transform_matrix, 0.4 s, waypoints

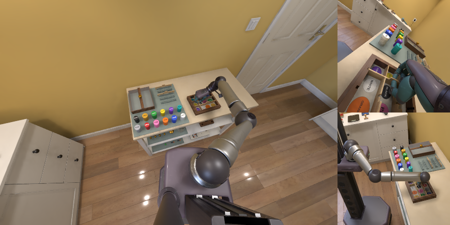R 589 -66 33, -6 11 -99, -25 96 12, 0, tips 17 37 106, 19 52 108, 6 45 63, -10 43 56, -22 42 51. Base. Camera 11 155 812, 51 2 -86, 4 -100 0
matrix: -0.966 -0.251 -0.057 0.589 -0.256 0.961 0.109 -0.066 0.028 0.120 -0.992 0.033; gripper: 0.000; thumb: 0.017 0.037 0.106; index: 0.019 0.052 0.108; middle: 0.006 0.045 0.063; ring: -0.010 0.043 0.056; little: -0.022 0.042 0.051
base: 0.000 0.000 0.000

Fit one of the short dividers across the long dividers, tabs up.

matrix: -0.966 -0.251 -0.058 0.589 -0.256 0.961 0.109 -0.066 0.028 0.120 -0.992 0.033; gripper: 0.010; thumb: 0.018 0.029 0.107; index: 0.018 0.064 0.108; middle: 0.006 0.043 0.070; ring: -0.010 0.040 0.060; little: -0.021 0.039 0.054
